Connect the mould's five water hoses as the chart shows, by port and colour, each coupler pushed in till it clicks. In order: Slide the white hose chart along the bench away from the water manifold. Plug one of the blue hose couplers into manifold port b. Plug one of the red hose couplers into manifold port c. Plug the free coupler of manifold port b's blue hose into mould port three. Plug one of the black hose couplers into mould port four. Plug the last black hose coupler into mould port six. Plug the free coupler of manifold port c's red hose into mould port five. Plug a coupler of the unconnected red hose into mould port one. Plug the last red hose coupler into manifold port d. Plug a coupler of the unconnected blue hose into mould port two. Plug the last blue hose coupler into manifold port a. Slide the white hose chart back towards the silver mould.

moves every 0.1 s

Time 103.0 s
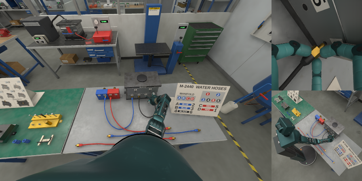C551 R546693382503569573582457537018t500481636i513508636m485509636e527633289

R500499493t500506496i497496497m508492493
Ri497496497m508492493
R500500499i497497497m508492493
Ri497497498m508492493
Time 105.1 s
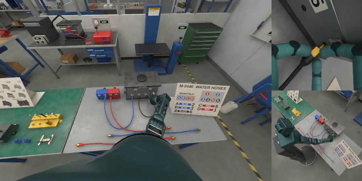C551 R546693384503569573582457537018t500481636i513507636m485509636e528632292

R500499503i496496496m511488489
R500499499t500510493i496496496m510488489
R500499495499501500500i496496496m510488489
R500500492t500509494i496496497m510488490
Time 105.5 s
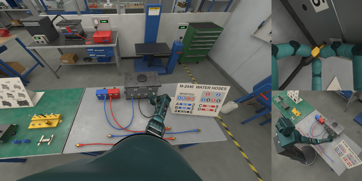C551 R546693381504569572582457537018t500481636i513508636m485509636e527633289

R500500493t500506496i499498499m507491493
R499500495i500498499m507491493
Rt500507495i500498499m508491493
Ri500498499m508491493
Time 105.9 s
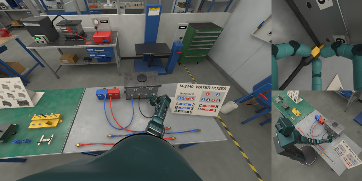C551 R545693380504569572582457537018t500480636i513508636m485509636e527635288

Ri500498500m508491493
Ri500498500m508491493
Ri500498500m508491493
Rt500504497i501499500m505494496
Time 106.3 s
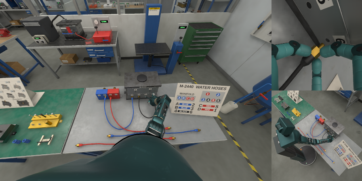C551 R545693380504569572582457537018t500480636i513508636m485509636e527635288

R500499501t500505497i501499500m506494495
R501499505i501499500m505494496
R501499508t500504498i497498497m506495496
R500500508m506495496
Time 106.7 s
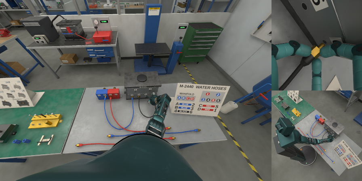C551 R546693382504569572583457537018t500480636i513508636m485509636e528633289

R499500506i499499498m505494496
R500499505t500505497i497498498m506494495
R500499507t500506496i496498497m507493494
Rt500507496i495497496m508492493
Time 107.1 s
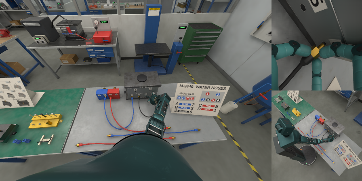C551 R546693384504569572583457537017t500480636i512507635m485509636e528632292

Rt500508495i494497495m509491492
R500499506t500509494i493496495m510490491
Rm511490491
Rm511490490
R500499504m511490491
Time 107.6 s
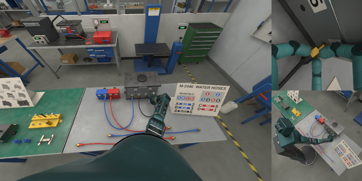C551 R546693384503569573583457537017t500480636i512507634m485509636e528632292

R500499497m511490490
R501500489499501500500m511490490
R506502482495507502500t500508495i496497497m509491492
R512503479491514504500t500507496i498498499m508492493
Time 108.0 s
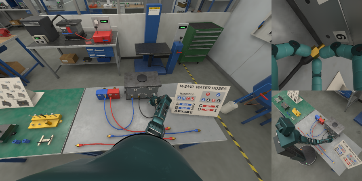C551 R548693378507572569586460533017t500480636i512507635m485509636e527635287

R516504477489519506500m508492493
R518508475487521507500m508492493
R518510477488520506500m508492493
R516512480489518505500m507492493
